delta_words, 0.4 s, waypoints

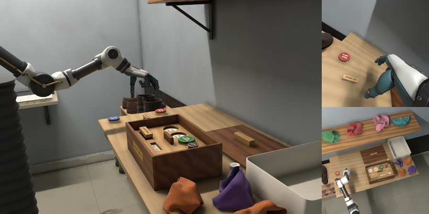R -94 323 1400, 15 99 1, 98 -15 16, 96, tips 15 -8 124, 24 102 125, 6 102 125, -10 41 66, -21 39 59. Base. Camera 476, -2 27 96, 100 6 0

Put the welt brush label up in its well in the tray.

R left 2 down 12 away 42 tipaway 1 ccw 10 tipright 1 open 1t500499500i500500500m500500500r500500499l500500500 B500500500
